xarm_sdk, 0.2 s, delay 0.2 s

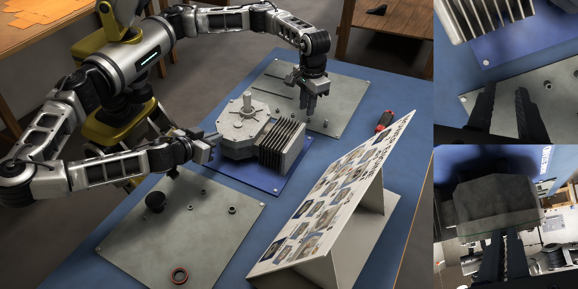R 378 -89 934, 18 91 -37, -98 20 0, 5. L 551 146 920, -1 0 -100, -80 60 0, 24. Base. Camera 770 -687 1577, -40 61 -68, 87 49 -7
right.set_servo_cartesian([377.9, -89.3, 934.2, -179.8, 68.0, -101.1])
right.set_gripper_position(39)
left.set_servo_cartesian([550.5, 145.6, 920.4, 179.8, -0.2, -126.7])
left.set_gripper_position(189)
base.move(0.0, 0.0, 0.0)

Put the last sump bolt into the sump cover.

right.set_servo_cartesian([377.2, -86.4, 933.1, -180.1, 67.9, -101.1])
right.set_gripper_position(58)
left.set_servo_cartesian([585.5, 181.0, 896.2, 180.0, -0.1, -84.2])
base.move(0.2, 0.0, 0.0)
